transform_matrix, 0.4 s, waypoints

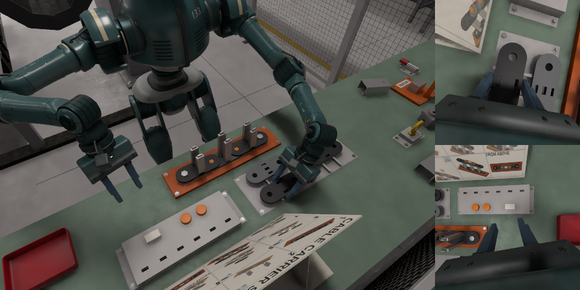R 469 -325 189, 38 9 -92, 21 -98 -1, 43. L 592 84 24, -1 -41 -91, -100 -1 1, 58. Base. Camera 861 -312 746, -55 33 -77, 52 85 -1
right matrix: 0.901 0.207 0.381 0.469 0.188 -0.978 0.088 -0.325 0.391 -0.007 -0.920 0.189; gripper: 0.043
left matrix: 0.011 -1.000 -0.010 0.592 -0.911 -0.006 -0.413 0.084 0.413 0.014 -0.911 0.024; gripper: 0.058
base: 0.000 0.000 0.000

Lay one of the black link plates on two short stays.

right matrix: 0.901 0.207 0.381 0.469 0.188 -0.978 0.088 -0.326 0.391 -0.007 -0.920 0.189
left matrix: 0.012 -1.000 -0.010 0.587 -0.911 -0.006 -0.413 0.074 0.413 0.014 -0.911 0.111; gripper: 0.046
